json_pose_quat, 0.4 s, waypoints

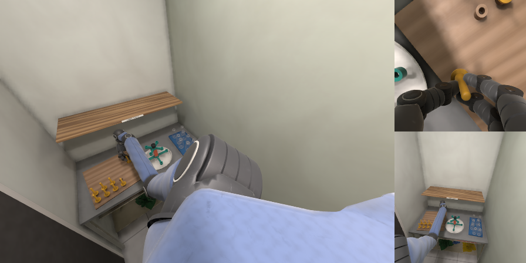R 817 -683 881, 6 3 -100, 94 33 6, 0, tips 0 -11 175, 15 14 178, -15 4 175. Base. Head -77 38. Camera 77 -93 1759, 17 -76 -62, -97 -23 0
{"arm": {"position": [0.817, -0.683, 0.881], "rotation": [0.015, 0.577, 0.816, 0.028], "gripper": 0.000, "thumb": [0.000, -0.011, 0.175], "index": [0.015, 0.014, 0.178], "middle": [-0.015, 0.004, 0.175]}, "base": [0.000, 0.000, 0.000], "head": [-1.343, 0.663]}

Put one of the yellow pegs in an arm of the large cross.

{"arm": {"position": [0.749, -0.831, 0.886], "rotation": [0.000, 0.504, 0.863, 0.032], "thumb": [0.000, -0.002, 0.172], "index": [0.015, 0.002, 0.173], "middle": [-0.015, 0.003, 0.175]}, "head": [-1.342, 0.663]}
